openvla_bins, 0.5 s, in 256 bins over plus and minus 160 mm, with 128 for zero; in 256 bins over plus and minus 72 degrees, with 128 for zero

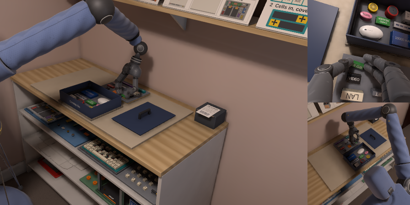R -168 -53 1628, -37 91 18, -82 -41 40, 28, tips 0 -27 177, 15 22 177, -15 26 178. Base. Camera 782, 7 -88 -47

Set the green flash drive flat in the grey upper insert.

127 129 126 143 130 112 21 128 129 128 128 128 127 128 129 128 128 128 128
